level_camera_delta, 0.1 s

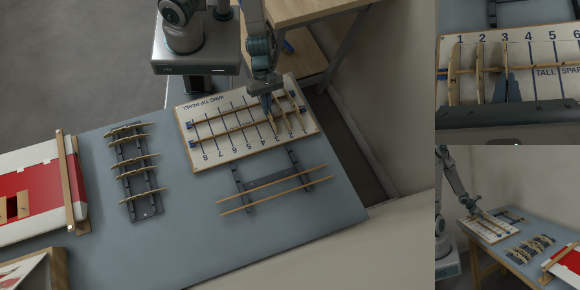R 161 808 450, 19 81 -55, -95 0 -32, 2. Base. Camera 853, -1 93 37, 100 1 0

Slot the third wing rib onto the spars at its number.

R499506501500500500498 B500500500
